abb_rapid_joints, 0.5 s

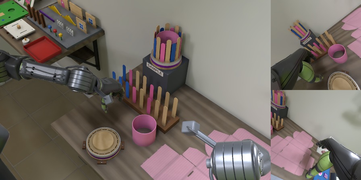R joints 91 66 -53 111 -101 98 -140, 452 -319 399, 0 0 -100, 100 0 0, 96, tips 15 -12 123, 21 106 124, 4 106 125, -13 107 122, -28 104 102. L joints 74 47 -79 114 44 -79 69, 515 170 174, 3 0 -100, -100 -3 -3, 36, tips 15 -11 125, 15 -80 126, 6 -44 75, -10 -40 66, -22 -39 59. Torso joints 427. Base. Camera 72 -393 1015, 48 49 -73, 71 -70 0
T_ROB_R: MoveAbsJ [90.9,66.4,-52.6,111.5,-101.5,98.3,-140.4], vmax, fine, tool0;
T_ROB_R: g_MoveTo 96.0;
T_ROB_R: Set_thumb [15.0,-12.0,123.1];
T_ROB_R: Set_index [21.1,105.6,124.2];
T_ROB_R: Set_middle [4.0,106.3,125.3];
T_ROB_R: Set_ring [-12.5,106.7,121.6];
T_ROB_R: Set_little [-28.1,104.4,102.2];
T_ROB_L: MoveAbsJ [74.2,47.2,-78.6,113.9,44.0,-79.1,69.4], vmax, fine, tool0;
T_ROB_L: g_MoveTo 36.0;
T_ROB_L: Set_thumb [15.4,-11.2,124.7];
T_ROB_L: Set_index [15.3,-80.5,125.5];
T_ROB_L: Set_middle [5.9,-43.9,74.7];
T_ROB_L: Set_ring [-10.2,-40.3,66.4];
T_ROB_L: Set_little [-21.5,-39.0,59.4];
Set_torso [427.5];
Set_base [0.0,0.0,0.0];

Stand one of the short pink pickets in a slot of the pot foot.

T_ROB_R: MoveAbsJ [91.1,66.3,-52.6,111.4,-101.4,98.5,-140.4], vmax, fine, tool0;
T_ROB_L: MoveAbsJ [75.9,41.7,-78.5,92.5,44.3,-68.9,59.6], vmax, fine, tool0;
T_ROB_L: g_MoveTo 12.2;
T_ROB_L: Set_thumb [15.4,-27.2,124.8];
T_ROB_L: Set_index [15.3,-64.8,125.5];
T_ROB_L: Set_middle [6.5,-44.0,75.0];
T_ROB_L: Set_ring [-10.3,-40.4,66.7];
T_ROB_L: Set_little [-21.3,-38.9,59.4];
Set_base [0.0,0.1,0.0];
